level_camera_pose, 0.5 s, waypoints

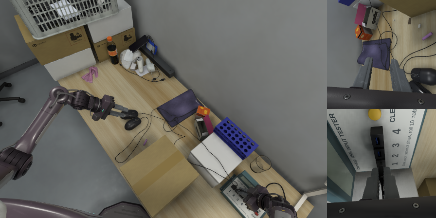R 412 1004 147, -33 85 41, -78 1 -63, 7. L -168 811 473, 80 60 9, -54 77 -34, 28. Base. Camera 1080, 3 85 52, 100 -3 0
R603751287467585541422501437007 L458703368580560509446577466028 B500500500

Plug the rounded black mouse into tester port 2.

R603755287467585541422501437000
